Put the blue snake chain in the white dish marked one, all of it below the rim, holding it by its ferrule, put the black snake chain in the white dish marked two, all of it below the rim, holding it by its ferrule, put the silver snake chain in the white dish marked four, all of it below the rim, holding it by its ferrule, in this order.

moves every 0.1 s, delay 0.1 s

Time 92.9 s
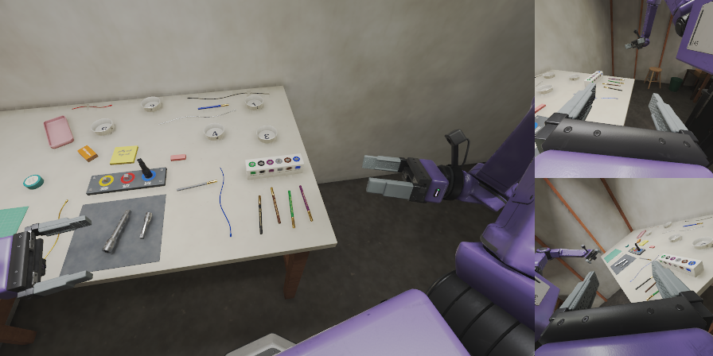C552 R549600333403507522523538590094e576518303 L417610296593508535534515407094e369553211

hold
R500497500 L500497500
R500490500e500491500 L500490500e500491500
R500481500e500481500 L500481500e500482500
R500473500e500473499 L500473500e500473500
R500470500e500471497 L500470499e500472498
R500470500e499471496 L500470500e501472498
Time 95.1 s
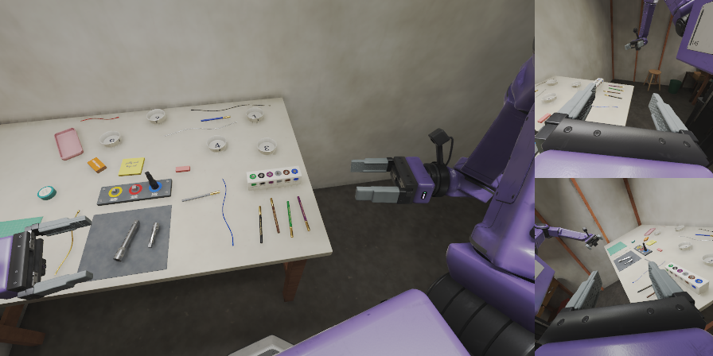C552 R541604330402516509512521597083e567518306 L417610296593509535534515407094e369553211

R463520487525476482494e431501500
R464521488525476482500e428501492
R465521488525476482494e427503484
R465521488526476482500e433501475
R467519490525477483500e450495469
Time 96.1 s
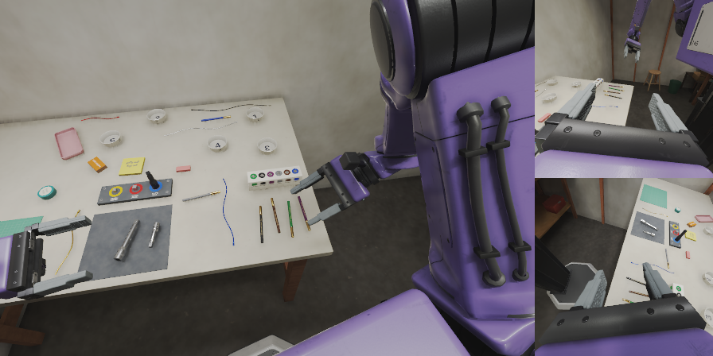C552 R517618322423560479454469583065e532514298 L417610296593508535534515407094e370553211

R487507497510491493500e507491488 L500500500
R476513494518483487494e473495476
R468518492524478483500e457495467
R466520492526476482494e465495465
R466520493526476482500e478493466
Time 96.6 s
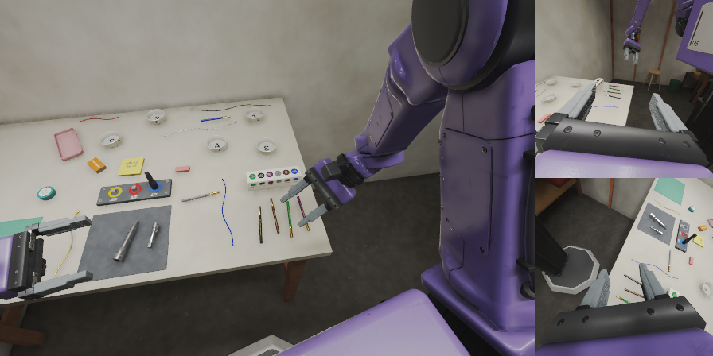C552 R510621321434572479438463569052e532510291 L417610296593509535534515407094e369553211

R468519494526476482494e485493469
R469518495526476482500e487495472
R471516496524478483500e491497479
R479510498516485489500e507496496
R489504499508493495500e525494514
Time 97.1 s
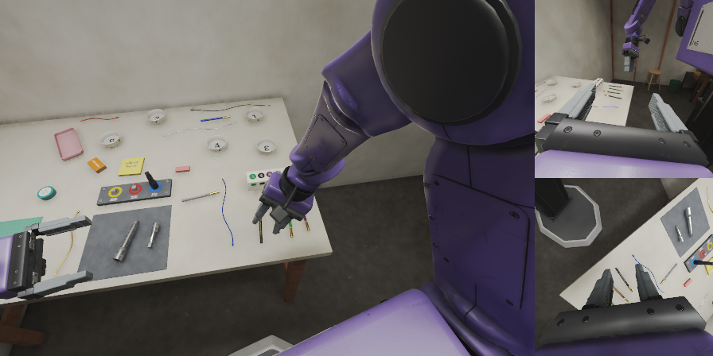C552 R496630318462592492410465526040e524508279 L417609296593509535534515407094e369553211

R497500501e537494524
Re538496526
Re535500524
Re531501521
Re528503518
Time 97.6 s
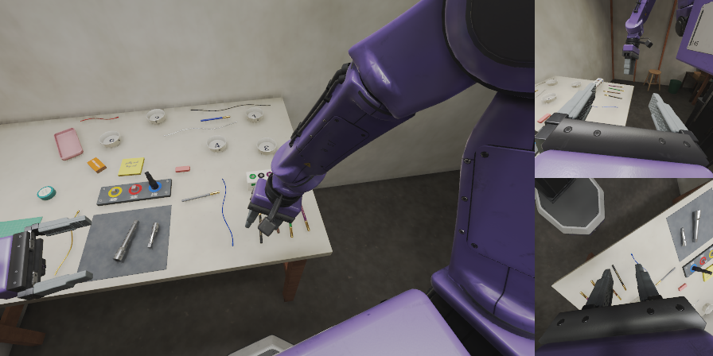C552 R493631318466594496407468518040e536506286 L417609296593509535534515407094e369553210

Re525503516
Re522504514
R500500501501499499494e517504512
R490506500508493494500e486502500
R479511498516486489500
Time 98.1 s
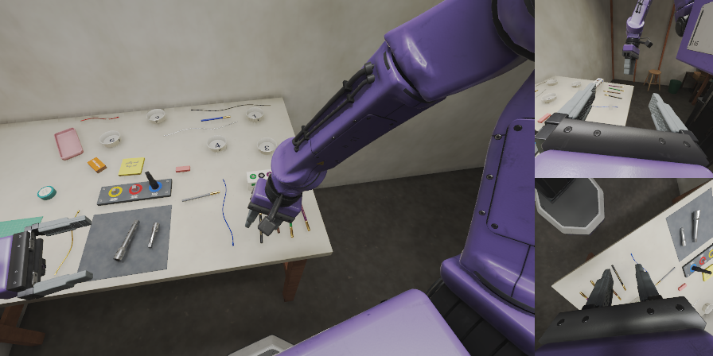C552 R493631318467594496407468518040e547508294 L417609296593508535534515407094e369553211

R479512497515486489500e450500481
R486507497509491494500e475502492
Re503502507
Re513502512
Re515503513
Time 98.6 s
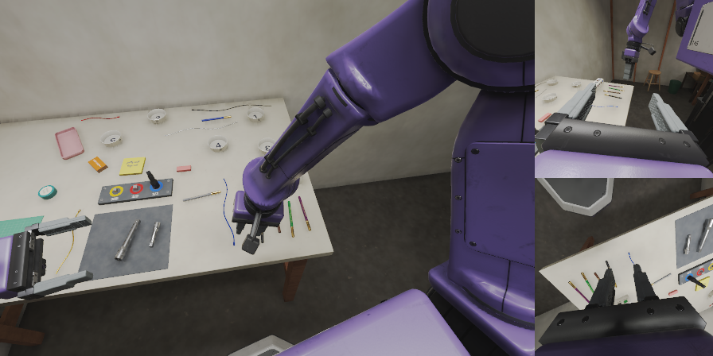C552 R488635318477597507403477500034e536509291 L418610297593508535534515407094e371553211

R501500500500500500500e515504514
Re516505514
Re517506516
Re519508517
Re522510520
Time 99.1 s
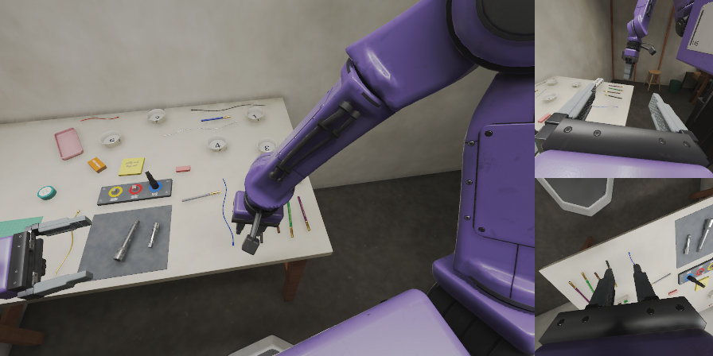C552 R488635317477597507403477499034e542510297 L417610296593508535534515407094e370553211

R500502501502499499495e516511519
R488510501509492494500e475505500
R478518501516486489500e436502479
R478517499514486490500e440503481
R486510498508492494500e477507500
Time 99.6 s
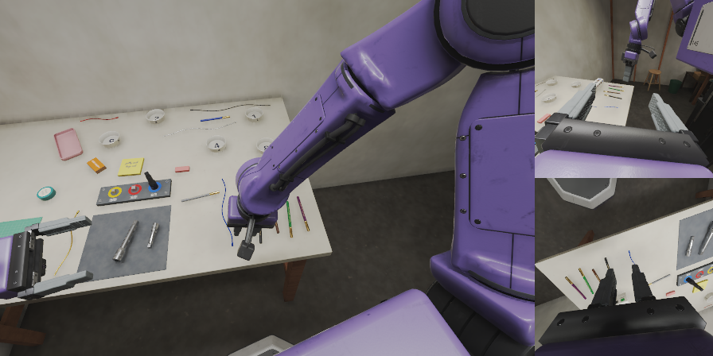C552 R484637318482597514402483491029e537513299 L417609296593509535534515407094e368553210

Re511511520
Re525515530
R501505503502498499495e518518529
R490520504508493495500e482521516
R480536505512489492500e450526502
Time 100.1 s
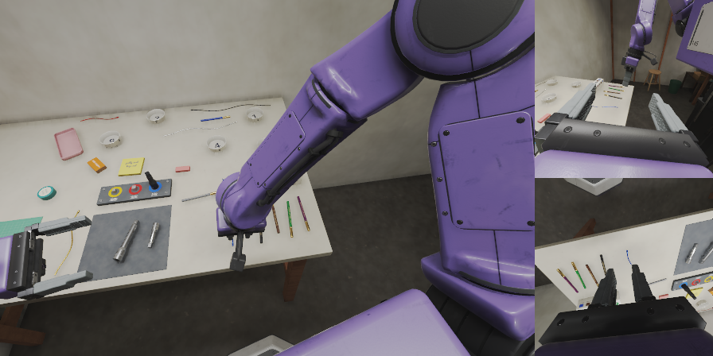C552 R481640317486597520402489482025e536518305 L417609296593509535534515407094e369553210

R479548507511490493500e439531498
R485552509507494496500e450536503
R494550511
R498545511
R499534509e492532516
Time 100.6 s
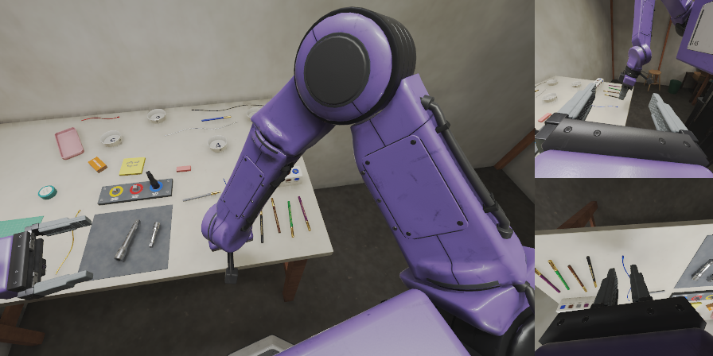C552 R475659321491595530404500471024e519532308 L417610296593508535534515407094e370553211

R498523505e503526518
R499512503e507516514
R500505501500500500500
hold
hold
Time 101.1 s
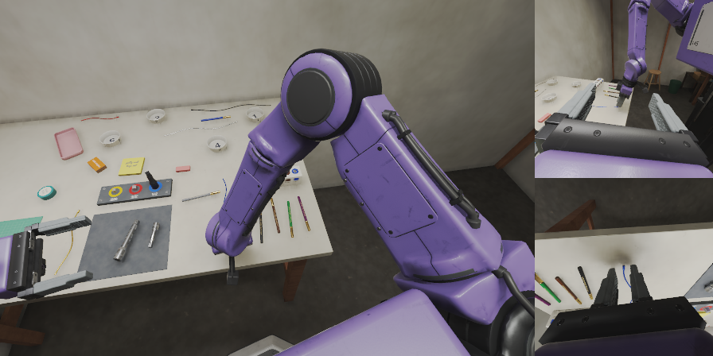C552 R474669324491595530404500471024e517542313 L417610296593508535534515407094e370553211

R500499500
hold
hold
R500501500
R500502502
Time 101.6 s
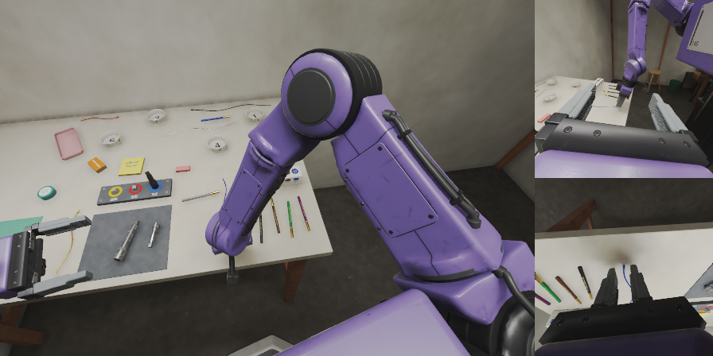C552 R474669324491595530404500471024e517542313 L417610296593508535534515407094e370553211

R499504503
R499504505
R499505505
R499505505
R498505505
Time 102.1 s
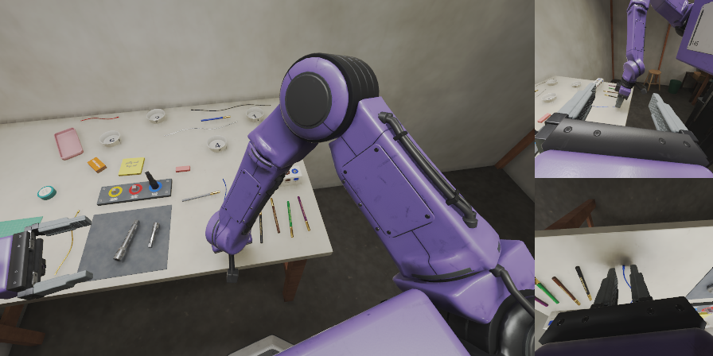C552 R474670325491595530404500471024e516543314 L417610296593508535534515407094e369553211

R498504505
R498504505
R498505505
R499505504
R499505504
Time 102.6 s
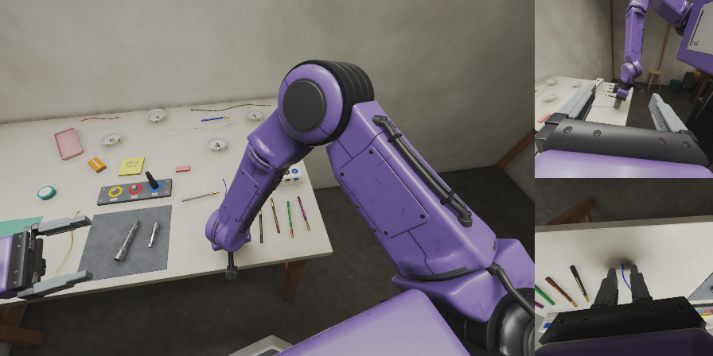C552 R473672327491595530404500471024e516545315 L417609296593508535534515407094e369553211

R499504505
R499504505
R500504504
R500504503
R500500500
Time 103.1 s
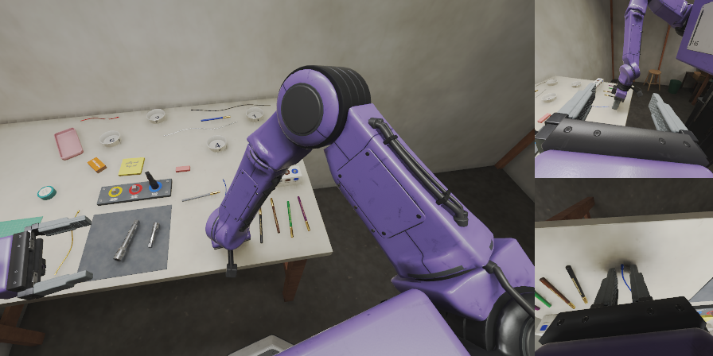C552 R473674329491595530404500471024e515547315 L417609296593508535534515407094e369553211

hold
hold
hold
hold
hold
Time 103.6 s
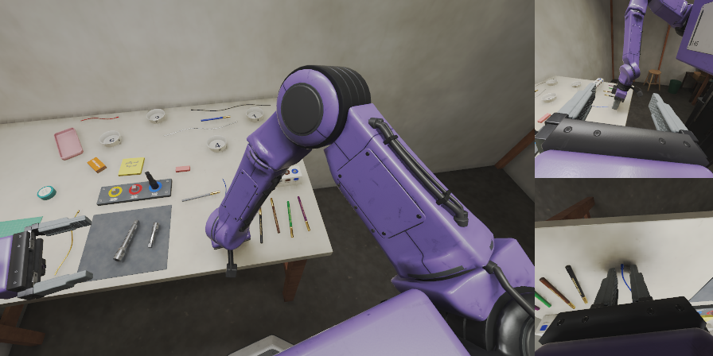C552 R473674329491595530404500471024e515547315 L417609296593508535534515407094e369553211

R500500500500500500476
hold
hold
hold
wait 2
R501498500
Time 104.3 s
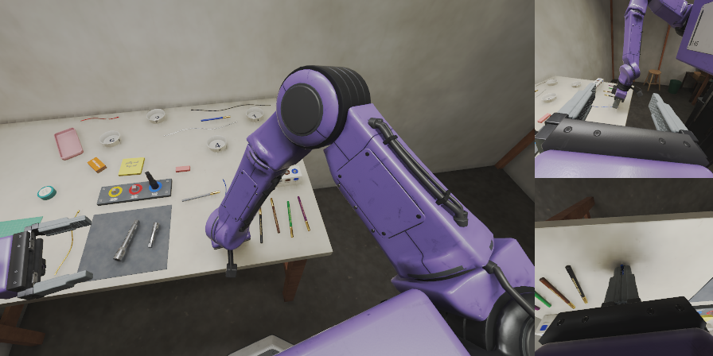C552 R472674329491595530404500471004e515547315 L417609296593508535534515407094e369553211

R500495500
R500489502
R499483503
R499475506
R498469508501500500500
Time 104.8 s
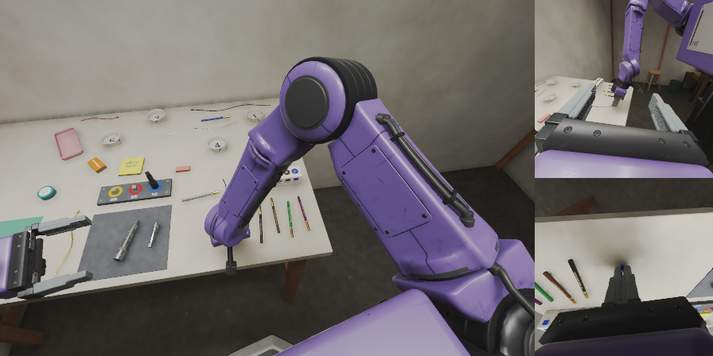C552 R472670330491595530404500471004e516544315 L417609296593508535534515407094e369553211

R497461512
R497455515501500500500e524473497
R496448519501500501500e531472499
R496444521501500501500e535474499
R495441523502500501500e535476498
